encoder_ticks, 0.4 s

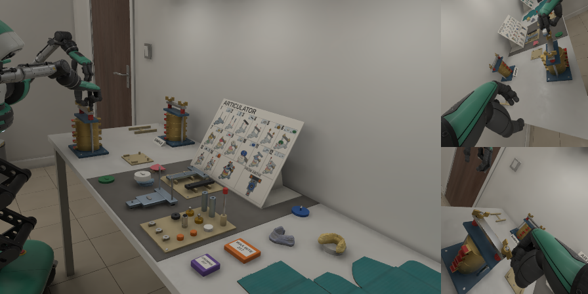R joints 138 57 -106 130 90 -41 30, 456 -24 205, 16 20 -97, 61 75 26, 0, tips 21 44 80, 17 49 125, 7 44 75, -10 40 66, -22 38 60. L joints 146 102 -89 124 111 -92 -1, 371 350 262, 0 -1 -100, -86 51 0, 36, tips 15 -21 124, 24 -72 125, 7 -73 125, -10 -40 66, -21 -39 59. Torso joints 156. Base. Camera 650 -1449 513, 22 93 -31, 98 -21 6
3623,2697,847,3525,3072,1582,2388,0,21,44,80,17,49,125,7,44,75,-10,40,66,-22,38,60,3704,3206,1037,3454,3312,1004,2032,36,15,-21,124,24,-72,125,7,-73,125,-10,-40,66,-21,-39,59,156,0,0,2048

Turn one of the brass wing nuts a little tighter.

3633,2692,854,3552,3057,1575,2428,0,21,44,81,20,33,118,6,45,75,-10,40,67,-22,38,60,3707,3213,1041,3458,3315,1000,2030,36,15,-21,124,24,-72,125,7,-73,125,-10,-40,65,-21,-38,59,156,0,0,2048
